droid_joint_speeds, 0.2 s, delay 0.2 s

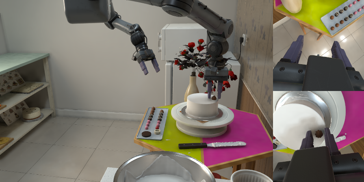R joints 78 33 -105 76 -67 -5 58, 533 -243 157, 0 -1 -100, 97 -25 0, 30. L joints 5 60 -51 132 -31 -35 49, 299 110 183, 32 -53 -78, -85 -52 0, 70. Torso joints 643. Base. Camera 150 -1261 553, 4 94 -33, 100 -5 -3

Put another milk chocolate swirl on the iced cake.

[0.19, 0.12, 0.12, 0.28, -0.25, 0.02, 0.14, 0.68, 0.00, 0.00, 0.00, 0.00, 0.00, 0.00, 0.00, 0.25, 0.000, 0.000, 0.000, 0.00]
